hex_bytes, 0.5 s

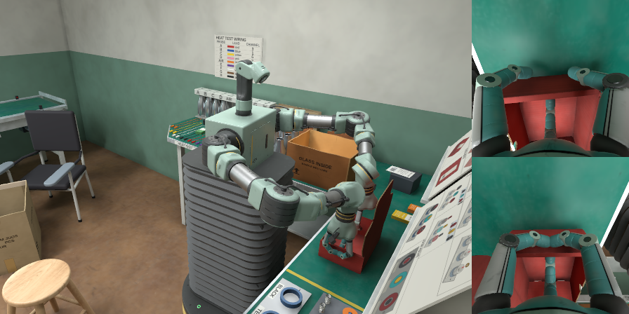R 358 755 869, 0 100 0, -37 0 93, 4, tips 0 -7 132, 5 2 133, -16 9 132. L 513 756 1055, 17 98 7, 97 -16 -17, 62, tips 0 39 141, 34 -20 141, -33 -19 141. Base. Camera 801, 1 41 91, 100 -1 0

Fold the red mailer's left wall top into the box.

7FB802800800800800FFF8008008008008008008008008007E27FD85E93575B80B91F8008008008008008007EF7F080C800800800
